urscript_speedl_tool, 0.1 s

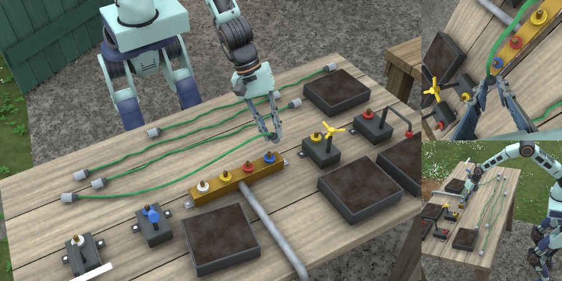R 93 801 820, 29 90 -32, -94 33 7, 23. Base. Camera 900, -6 71 71, 100 9 0

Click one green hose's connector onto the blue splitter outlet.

speedl(in_tool([0.047, 0.015, -0.023, -0.02, 0.39, -0.64]), a=5)
rq_move(253)
set_base([0.000, 0.000, 0.00])
